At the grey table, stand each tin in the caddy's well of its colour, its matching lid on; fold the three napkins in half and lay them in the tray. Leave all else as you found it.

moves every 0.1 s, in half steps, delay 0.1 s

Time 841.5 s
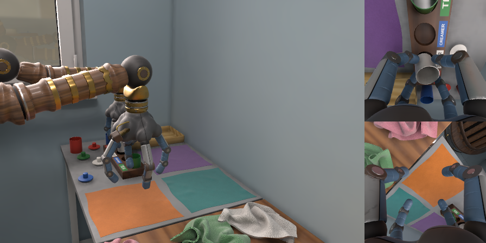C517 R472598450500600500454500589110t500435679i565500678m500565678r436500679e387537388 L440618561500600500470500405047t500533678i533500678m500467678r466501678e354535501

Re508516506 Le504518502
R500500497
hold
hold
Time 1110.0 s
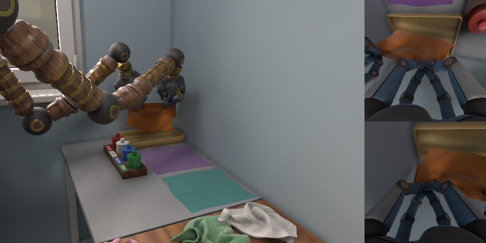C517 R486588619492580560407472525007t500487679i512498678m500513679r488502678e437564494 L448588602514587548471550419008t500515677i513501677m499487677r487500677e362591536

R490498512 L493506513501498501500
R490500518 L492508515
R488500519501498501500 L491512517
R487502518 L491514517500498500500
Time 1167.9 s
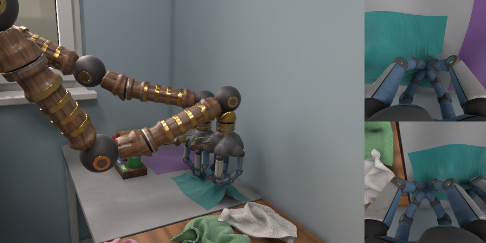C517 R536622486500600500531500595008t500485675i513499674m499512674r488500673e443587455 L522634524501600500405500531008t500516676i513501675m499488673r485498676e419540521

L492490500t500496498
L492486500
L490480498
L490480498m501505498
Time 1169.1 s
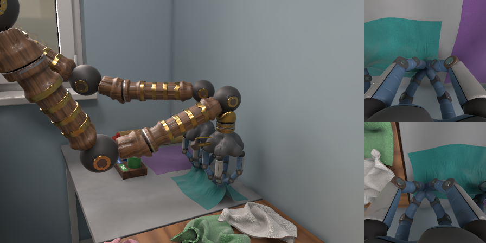C517 R536622486500600500531500595008t500485675i513499674m499512674r488500673e442587455 L520623523501600500405501531006t500515675i513502675m499489674r488500675e414547524

L493488498t500496498m501505498r507500496
L494492500
hold
Lm501506497
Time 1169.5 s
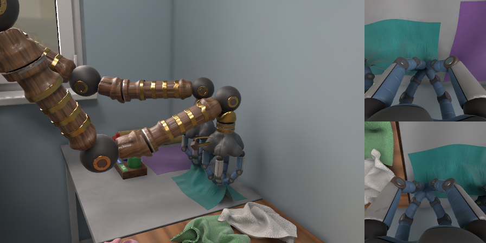C517 R536622486500600500531500595008t500485675i513499674m499512674r488500673e442587455 L520622523501600500405500531006t500514675i513502675m499489674r488500675e414548524

Lr508500496
hold
R497490500503500497500 L494490500502500496500
R494480500504500493500 L494482500502500493500
R493470498507500487500 L492474500503500492500
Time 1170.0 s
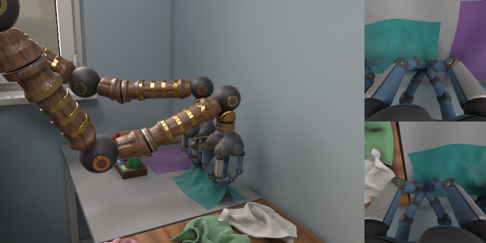C517 R536620486502600502531498595008t500485675i513499674m499512674r488500673e441587455 L520620523503600501405503531006t500514675i513502675m499489674r488500675e412551525

R493464498510500485500 L489464500505500487500
R492462500512500486500 L487462501506500486500
R492460500510500485500 L486462502505500487500
R493462501509498486500 L484462504502498487500
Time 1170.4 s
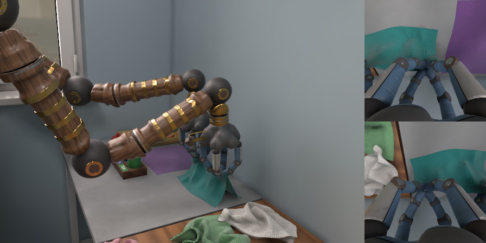C517 R535612486514599510530486594008t500485675i513499674m499512674r488500673e437590451 L518612523513599505406511531006t500514675i513502675m499489674r488500675e405560527

R493464504509498486500 L483464505503498489500
R491466505507498487500 L483466508503498489500
R490466510506496489500 L480466508503498489500
R488464519506492489500 L474464513502494490500
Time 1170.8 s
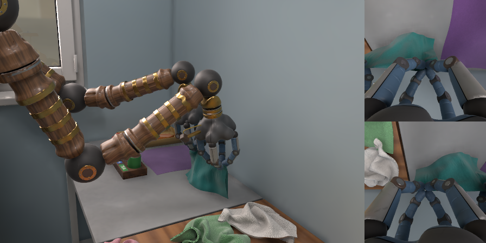C517 R534605488523596516526478594008t500485675i513499674m499512674r488500673e434592450 L515604525522597507407519530006t500514675i513502675m499489674r488500675e399567529

R486464526505490487500 L468464519500488489500
R485466534505486487500 L464466523500484489500
R483468541505482490500 L462468527502482490500
R482470545505480490500 L462472527500482492500
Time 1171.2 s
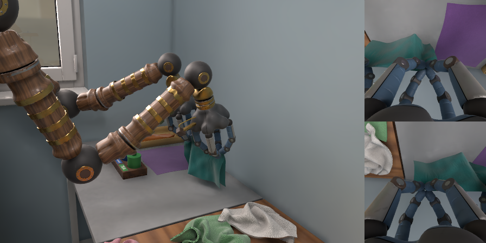C517 R532597496530593522514473595008t500485675i513499674m499512674r488500673e432593450 L508597530530595511406528520006t500514675i513502675m499489674r488500675e392573531

R480474546503480492500 L461476529500480494500
R482482545503482494500 L462482530500480494500
R485486545503482494500 L464488529499482496500
R483490543502482496500 L467492526499482496500
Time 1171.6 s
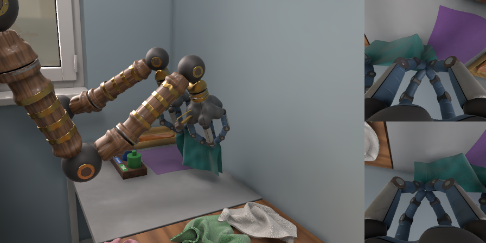C517 R528593506531591529498471596008t500485675i513499674m499512674r488500673e431592452 L500593536533593515405532506006t500514675i513502675m499489674r488500675e386578531

R483494541502484496500 L470494523499484496500
R489496524500490497500 L480496514499490499500
R496498507
hold
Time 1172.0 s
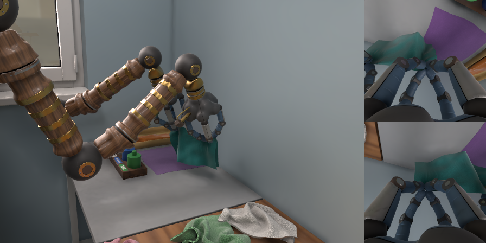C517 R526592512530590531490471595008t500485675i513499674m499512674r488500673e431592453 L496592539533593516406534498006t500514675i513502675m499489674r488500675e383580531

hold
R491496520501492499500 L486498511499492499500
R485494542500484497500 L471496522497484497500
R483494549500482497500 L465494527499482496500
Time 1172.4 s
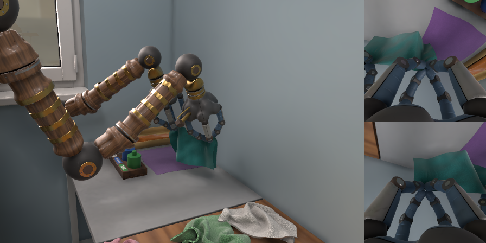C517 R525592516529590533484471594008t500485675i513499674m499512674r488500673e432592454 L493592542533593518407535492006t500514675i513502675m499489674r488500675e381581531

R483494549500482497500 L465496527499482496500
R483494549500482497500 L468498525497482497500
R484496550500480497500e502490523 L470496526497482497500
R484496550502480496500 L470496526499482496500
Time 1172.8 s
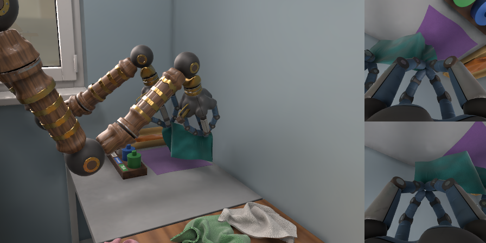C517 R522592528525590537470471591008t500485675i513498674m499512674r488500673e432590458 L486591548533592520410537478006t500514675i513502675m499489674r488500676e376585531

R483496552502482496500 L468496527499480496500
R482496550499482496500 L468498527499480496500
R482496550499482496500 L471498525499482496500
R483496552500482497500 L471496525500482497500
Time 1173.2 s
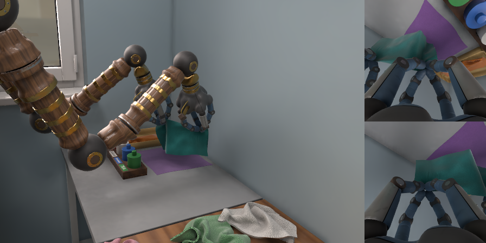C517 R518591539522589540456473586008t500485675i513498674m499512674r488500673e433588461 L480591554533591524416540465006t500514675i513502675m499489674r488500676e372587531

R483496552503482497500 L472498526500482497500
R482498550502480496500 L472498526500482497500
R480498549500482497500 L472498526500482497500
R480496549503484497500 L475498526500482497500
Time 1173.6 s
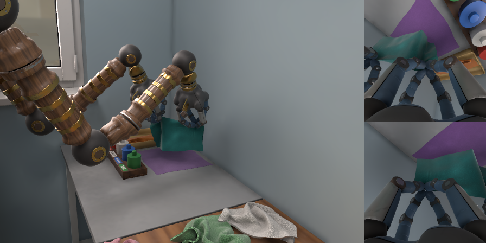C517 R515591551518589543444474579008t500485675i513498674m499512674r488500673e434586465 L474591560532590528422542453006t500514675i513502675m499489674r488500676e368589530

R479498550503482497500 L477498528500482497500
R479498550502482496500 L477498528500482497500
R480498549502482496500 L478500526500482497500
R479498547503482497500 L479500525500482497500
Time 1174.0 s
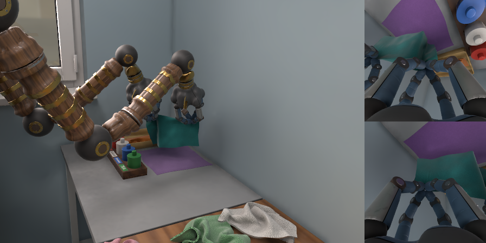C517 R511591563514588546433474570008t500485675i513498674m499512674r488500673e436583469 L469591566530590532431543443006t500514675i513502675m499489674r488500676e366590530

R479498547503482497500 L478498523502482496500
R480498549503482494500 L478498523502482496500
R479496550503482494500e502486526 L480498522500480497500
R477498549503482497500 L481498523501480499500
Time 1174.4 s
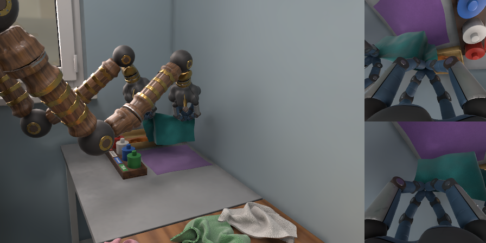C517 R506591574510587549423475559008t500485675i513498674m499512674r488500673e436581473 L465591572527589537441545433006t500514675i513502675m499489674r488500676e364591530

R479498550503482497500 L482498525503482497500
R480498549504482496500 L479500525503482497500
R477498549504482496500 L479498525503482497500
R477496549504484499500 L482498525501484499500
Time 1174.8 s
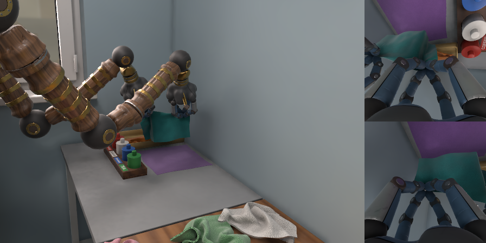C517 R501591586505585552415476547008t500485675i513498674m499512674r488500673e437577478 L461591578523588542452548426005t500514675i513502675m499489674r488500676e363592530

R477498549504486499500 L482498525501484499500
R476500550504486499500 L481498526501484499500
R474498549504486499500 L479500528501486499500
R476496547504488499500 L481500529501488499500
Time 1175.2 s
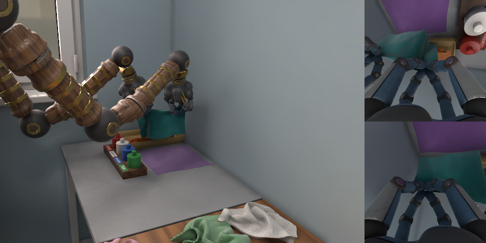C517 R496591597499584554410476536008t500485675i513498674m499512674r488500673e439573483 L457591585519587545461549422005t500514675i513502675m499489674r488500676e363592531

R476496547506490500500 L481498529503490500500
R475500546506492500500 L481498532503492500500
R475500546504492502500 L481500535503492500500
R475500546504492502500 L481500535504492502500
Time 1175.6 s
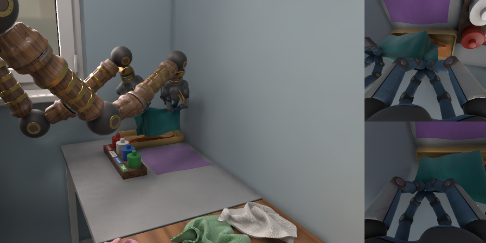C517 R491591609494582556408474529008t500485675i513498674m499512674r488500673e439569488 L452591592516587547467550420005t500514675i513502675m499489674r488500676e362592532

R476502547507494502500e495478527 L479500536504492502500
R475504546507494502500 L479500539506492503500
R473506544506494503500 L478502540506494503500
R476508545506496503500 L478502540506494503500
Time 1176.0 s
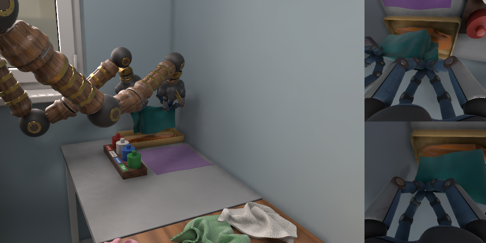C517 R485593620490580559407471523008t500485675i513498674m499512674r488500673e438565493 L448592602512585551470552420005t500514675i513502675m499489674r488500676e361592534

R476510545508496503500 L478504540507494504500
R475510546508496503500 L478504540508496503500
R475510543507498504500 L476504539508496503500
R476510542510498505500 L476506539508496506500
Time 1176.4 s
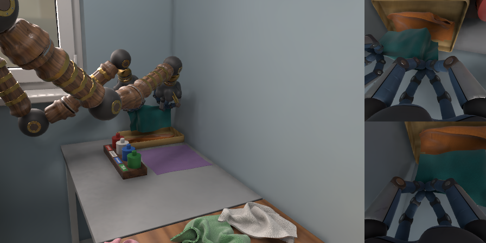C517 R479596631486577562407467519008t500485675i513498674m499512674r488500673e437560498 L443593611507583556472555421005t500514675i513502675m499489674r488500676e359592536

R476512542510498505500 L479508539510498507500
R478518538510500505500 L480510538511498509500
R479516533511500506500 L482510533511496512500
R484514524510500505500 L485508525510496510500
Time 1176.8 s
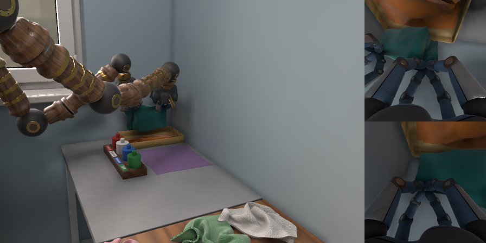C517 R475599639482572567408463516008t500485675i513498674m499512674r488500673e437557501 L438595620501579561470558424005t500514675i513502675m499489674r488500676e358593536

R490508515507500502500 L491504517505498506500
R494502505504500502500 L496502507
L497498500503500500500
hold
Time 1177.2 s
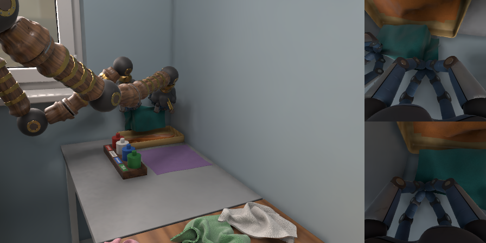C517 R473601643481569570409460514008t500485675i513498674m499512674r488500673e436556502 L437596624497577564469560426005t500514675i513502675m499489674r488500676e357593537

hold
hold
hold
R500498494 L502498496
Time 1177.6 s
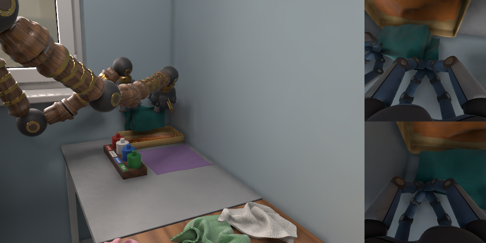C517 R473601643481569570409460514008t500485675i513498674m499512674r488500673e436556502 L437596623497577564469560426005t500514675i513502675m499489674r488500676e357593537

L503498494
R500498494
hold
hold
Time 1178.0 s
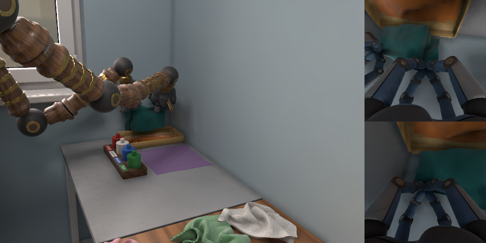C517 R473601643481569570409460514008t500485675i513498674m499512674r488500673e436556502 L437596623497577564469560427005t500514675i513502675m499489674r488500676e357593537

hold
hold
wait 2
L500498494497500500500
R500498497499498501500 L502498490494498503500
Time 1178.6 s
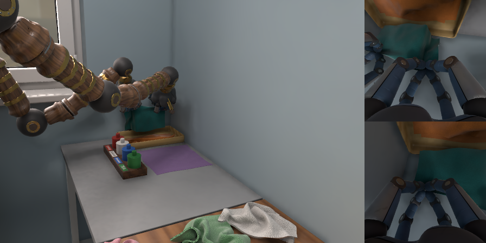C517 R473601643481569570409460514008t500485675i513498674m499512674r488500673e436556502 L437596623497577564469560426005t500514675i513502675m499489674r488500676e357593537

R500500497497498503500 L505498487491498503500
R500502497497498503500 L506500486491498503500
R500504497497498503500 L503502489490498504500
R502504496 L503504492490500504500e514490517
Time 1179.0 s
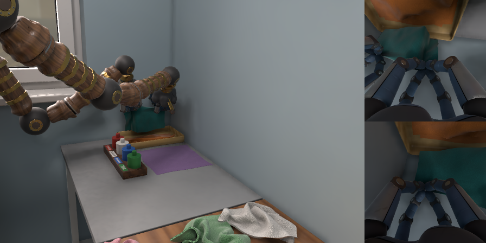C517 R473602643478570568410459513008t500485675i513498674m499512674r488500673e437553503 L438597621495581559468554422005t500514675i513502675m499489674r488500676e361591539

R502508496497500500500 L503510494493500504500e508492514
R499510496497500500500 L500516497494498503500
R499508499497500500500 L500516497496498501500
R499508496 L502516496496500501500
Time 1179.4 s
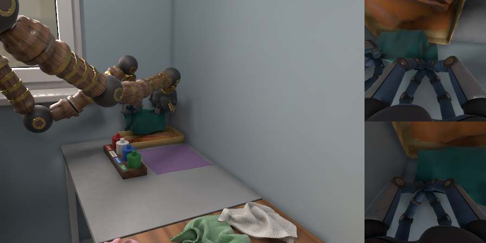C517 R473604643478571567410459514008t500485675i513498674m499512674r488500673e438552504 L438600620492584554468549419005t500514675i513502675m499489674r488500676e361590540

R500504494497500500500 L503514492493500501500
R502504493494500500500 L505508487490500498500
R502498493493500498500 L508504485490502495500
R500498492492500497500 L508504482489502494500
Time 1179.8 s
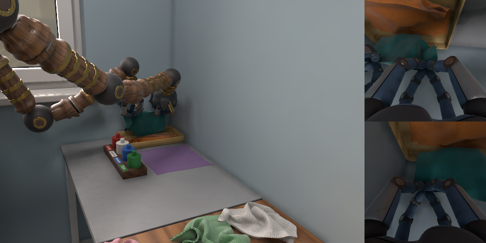C517 R474606642478573564410459515008t500485675i513498674m499512674r488500673e439549505 L439603618492587549468544416005t500514675i513502675m499489674r488500676e362590540

R500498492494500497500 L509504480489500494500
R502498493494500497500 L509502480489500494500
R500500492494500497500 L508504482489502494500
R500496492496500496500 L508504485489502494500
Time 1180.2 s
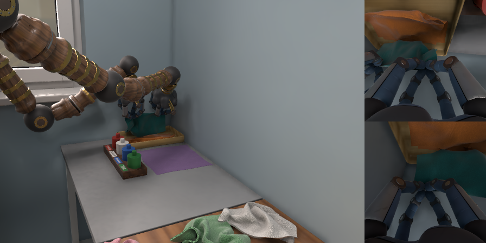C517 R474607641479577561409462517008t500485675i513498674m499512674r488500673e439548506 L441605615496591542469539413005t500514675i513502675m499489674r488500676e363589540

R499498493497500497500 L506506489
R500498494497500500500 L502506496
R499500496497500500500 L499508501
R499498496499500499500 L496508507
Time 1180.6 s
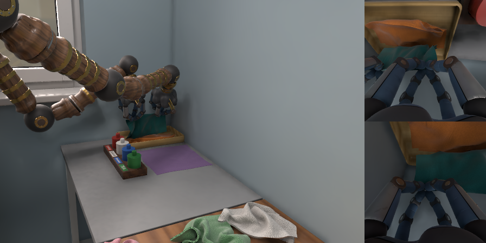C517 R474607641480579558409464518008t500485675i513498674m499512674r488500673e439547507 L443607613499593538469535412005t500514675i513502675m499489674r488500676e363589540

R499498499 L491506511
L490506512
R499496499 L491506511503500500500
L493504507
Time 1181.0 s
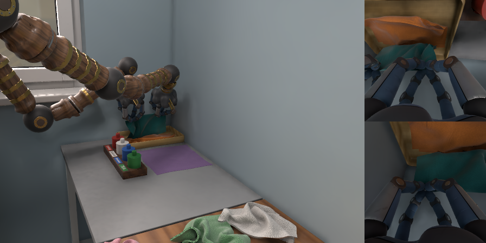C517 R474607641481579558408464518008t500485675i513498674m499512674r488500673e439546507 L441609616499593538469536412005t500514675i513502675m499489674r488500676e361590541

hold
R499498496 L499498499
hold
hold
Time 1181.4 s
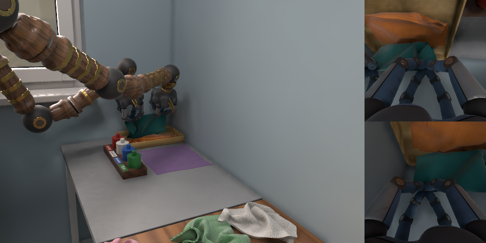C517 R474607641481579558408464518008t500485675i513498674m499512674r488500673e439546507 L440609617499592539469536412005t500514675i513502675m499489674r488500676e361590540

hold
hold
hold
R497496494
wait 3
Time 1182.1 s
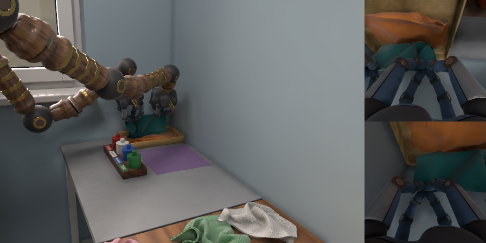C517 R474607641481579558408464518008t500485675i513498674m499512674r488500673e439547507 L440609617499592539469536412005t500514675i513502675m499489674r488500676e361590540

R500494494499500499500 L500494497
R502490493 L500490497
R502486493 L499484496
R503486492499500501500 L500480494
R503484489497500500500 L500478494
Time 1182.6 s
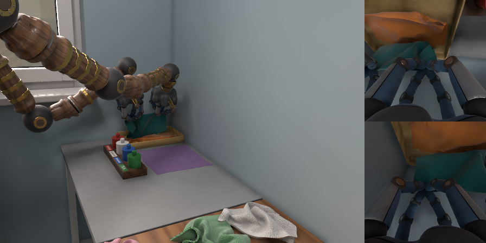C517 R474606641481580557408465519008t500485675i513498674m499512674r488500673e439547507 L440608617499592539469536412005t500514675i513502675m499489674r488500676e361590541

R505484487497500500500 L500478494
R505484487497500500500 L500478494
R506484486497500500500 L500478494
R505486485497500500500 L499478493
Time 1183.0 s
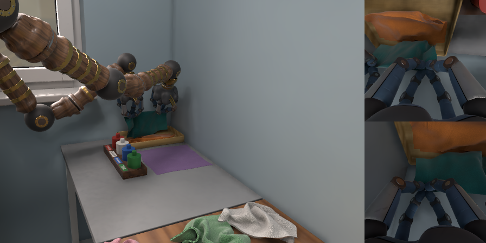C517 R476602638481581555408466520008t500485675i513498674m499512674r488500673e440547506 L440603616499592539469537412005t500514675i513502675m499489674r488500676e363589542

R505486485496500498500 L499478493501500501500
R505486485496500498500 L502478493
R505488485496498501500 L502480493501498501500
R503492486 L500484494
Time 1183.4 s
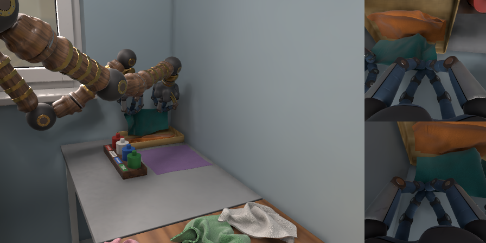C517 R477600636482583553408467521008t500485675i513498674m499512674r488500673e441547506 L440598615498592539469537412005t500514675i513502675m499489674r488500676e365588542

R503492489499500499500 L500488497501500501500
hold
hold
hold
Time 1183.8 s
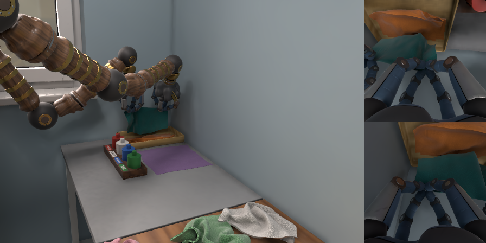C517 R478599634482584552408467521008t500485675i513498674m499512674r488500673e441548505 L441597615497592540469537412005t500514675i513502675m499489674r488500676e365587543

hold
hold
hold
hold
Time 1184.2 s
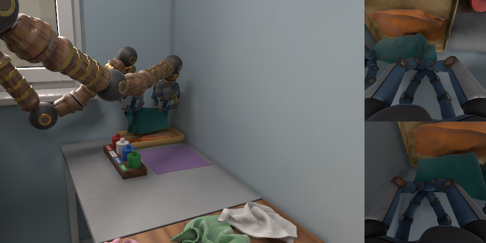C517 R478599634482584552408467521008t500485675i513498674m499512674r488500673e441547505 L441597615497592540469537412005t500514675i513502675m499489674r488500676e365587543

hold
hold
hold
hold
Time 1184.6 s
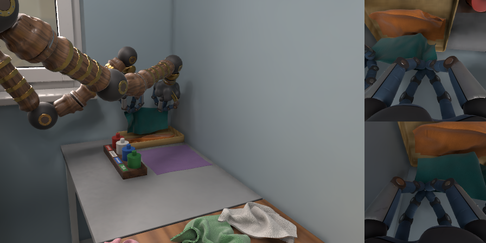C517 R478599634482584552408467521008t500485675i513498674m499512674r488500673e441547505 L440597615497592540469537412005t500514675i513502675m499489674r488500676e365587543

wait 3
R499494496
R499488496 L499498496
R497480494 L496498496
R495474494 L496500496
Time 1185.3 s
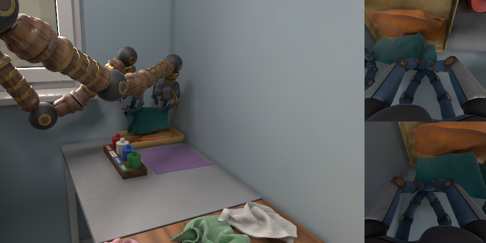C517 R478597634482584552408467521008t500485675i513498674m499512674r488500673e441548505 L440597614497592540469537412005t500514675i513502675m499489674r488500676e365588543

R493472493 L496500496
R493472493
R492472494 L496498496
R492472494 L496500496
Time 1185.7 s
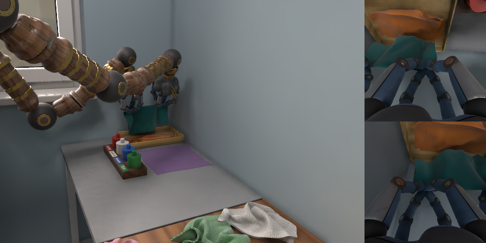C517 R476591633482584552408467521008t500485675i513498674m499512674r488500673e440549505 L439597614497592540469537412005t500514675i513502675m499489674r488500676e364588542

R492472494 L496500496
R490472493e495492510 L496498496
R490474493 L496498496
R490476493 L496500496
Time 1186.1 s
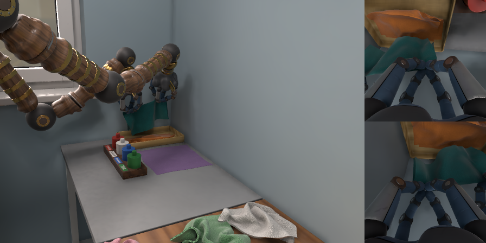C517 R474586632482584552408467521008t500485675i513498674m499512674r488500673e439549505 L439597614497592540469537412005t500514675i513502675m499489674r488500676e364588542

R493480493
R495486494
R499492496
hold
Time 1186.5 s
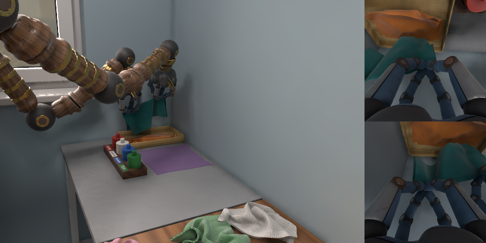C517 R473583632482584552408467521008t500485675i513498674m499512674r488500673e439549505 L438598614497592540469537412005t500514675i513502675m499489674r488500676e364589542

hold
R499498496 L499498496
hold
hold
